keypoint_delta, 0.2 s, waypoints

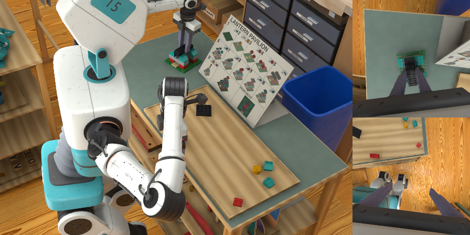R 20 1084 939, 0 100 0, 25 0 -97, 128. L 74 1317 1788, -4 100 5, 71 7 -70, 30. Base. Camera 2146, 2 70 71, 100 -3 0

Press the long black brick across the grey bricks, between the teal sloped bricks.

R500499500 L501502499479498521522502479 B500500500
